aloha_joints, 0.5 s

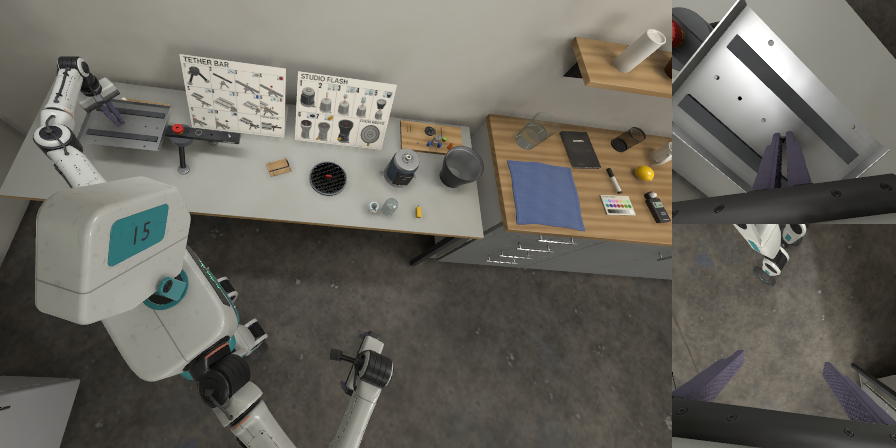R joints 119 90 -100 117 -80 108 -86, 329 -430 253, 0 0 -100, 90 43 0, 128. L joints 71 98 -81 41 99 -86 42, 170 814 144, 0 0 -100, -98 -18 0, 8. Torso joints 386. Base. Camera 234 -269 1218, 31 20 -93, 77 -63 12
[1.246, 1.716, -1.421, 0.707, 1.734, -1.498, 0.740, 0.06, 2.085, 1.568, -1.737, 2.048, -1.405, 1.876, -1.509, 1.00, 0.386, 0.000, 0.000, 0.000]

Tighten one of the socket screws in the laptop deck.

[1.279, 1.711, -1.440, 0.700, 1.720, -1.505, -0.344, 0.00, 2.085, 1.569, -1.738, 2.049, -1.405, 1.876, -1.509, 1.00, 0.387, 0.000, 0.000, 0.000]
